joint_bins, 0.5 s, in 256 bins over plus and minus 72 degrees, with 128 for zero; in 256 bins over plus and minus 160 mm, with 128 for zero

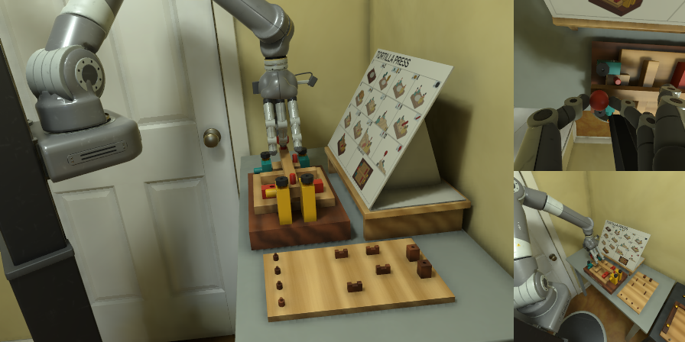R joints -32 40 -56 116 29 58 59, 523 -109 152, -1 0 -100, -56 -83 1, 31, tips 0 -28 175, 30 108 170, 0 25 177, -30 94 176. Torso joints 860. Base. Camera -100 -926 461, 51 78 -36, 81 -58 -11

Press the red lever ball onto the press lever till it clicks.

128 128 128 128 128 128 128 118 128 113 129 128 135 122 128 143 129 128 150 115 128 128 128 128
